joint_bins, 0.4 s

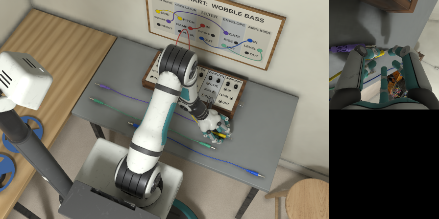R joints 1 51 119 -80 39 -152, 480 -160 837, 3 -62 -78, -68 -59 44, 42, tips 0 -29 147, 28 -9 147, 17 24 147, -17 24 147, -28 -9 147. Torso joints 767. Base. Camera -238 -257 2347, 43 22 -88, 41 -91 -3

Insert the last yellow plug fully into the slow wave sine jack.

128 131 126 126 128 130 68 128 128 128 128 128 128 128 128 128 128 128 128 128 128 128 128 128 128 128
